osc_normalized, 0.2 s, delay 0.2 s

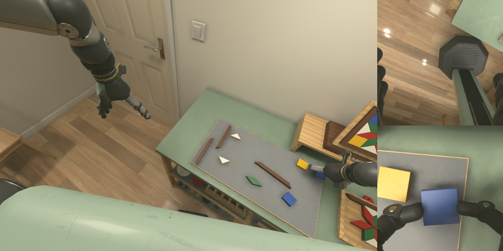R 445 -531 46, 34 -8 -94, -24 -97 0, 35, tips 0 -27 129, 23 92 138, 0 25 130, -23 92 138. L 426 287 321, 0 0 -100, 0 -100 0, 126, tips 0 76 145, 23 -74 147, 0 -74 147, -23 -74 147. Base. Camera 125 11 731, 57 10 -82, 17 -99 0

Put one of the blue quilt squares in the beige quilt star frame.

[-0.169, -0.127, 0.014, 0.001, 0.001, -0.335, 0.69, 0.000, 0.000, 0.000, 0.000, 0.000, 0.000, 0.000, 0.000, 0.000, 0.000, 0.012, -0.005, 0.000, 0.000, 0.000, 0.000, 0.000, 0.000, -1.00, 0.000, 0.000, 0.000, 0.000, 0.000, 0.000, 0.000, 0.000, 0.000, 0.000, 0.000, 0.000, 0.000, 0.000, 0.000]
